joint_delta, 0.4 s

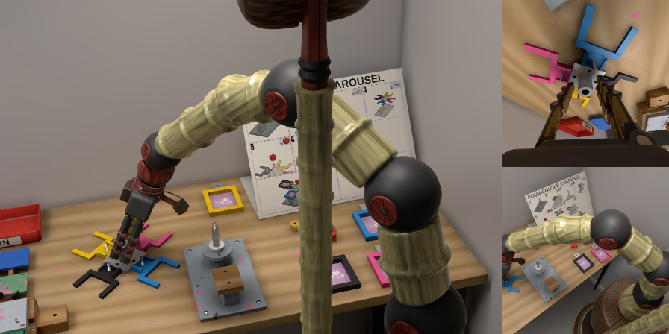R joints -43 15 35 80 25 31 -50, 504 525 44, 11 40 -91, -96 27 0, 49. Torso joints 121. Camera -799 341 1059, 84 -7 -54, -11 -99 -5

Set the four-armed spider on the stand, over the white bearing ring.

R501502502499502498497471
